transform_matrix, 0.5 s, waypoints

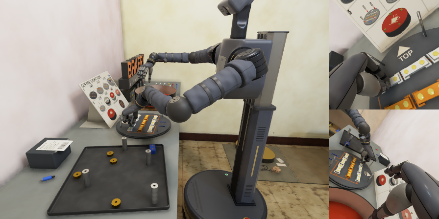R 522 -345 209, 15 41 -90, 30 85 44, 96, tips 15 -12 123, 21 106 124, 4 106 125, -13 107 122, -28 104 102. L 583 24 38, 3 0 -100, -99 13 -3, 0, tips 14 -39 125, 17 -50 125, 6 -44 71, -10 -40 63, -21 -40 56. Base. Camera 404 964 504, -1 -93 -37, -100 1 0
right matrix: -0.941 0.303 0.152 0.522 0.339 0.847 0.410 -0.345 -0.005 0.438 -0.899 0.209; gripper: 0.096; thumb: 0.015 -0.012 0.123; index: 0.021 0.106 0.124; middle: 0.004 0.106 0.125; ring: -0.013 0.107 0.122; little: -0.028 0.104 0.102
left matrix: -0.132 -0.991 0.027 0.583 -0.991 0.132 -0.001 0.024 -0.003 -0.027 -1.000 0.038; gripper: 0.000; thumb: 0.014 -0.039 0.125; index: 0.017 -0.050 0.125; middle: 0.006 -0.044 0.071; ring: -0.010 -0.040 0.063; little: -0.021 -0.040 0.056
base: 0.000 0.000 0.000

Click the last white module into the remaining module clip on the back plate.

right matrix: -0.941 0.304 0.151 0.524 0.339 0.847 0.411 -0.345 -0.003 0.437 -0.899 0.208
left matrix: -0.134 -0.991 0.017 0.582 -0.991 0.134 -0.001 0.024 -0.002 -0.017 -1.000 0.020; thumb: 0.015 -0.049 0.121; index: 0.018 -0.043 0.122; middle: 0.006 -0.044 0.068; ring: -0.010 -0.041 0.060; little: -0.021 -0.040 0.054
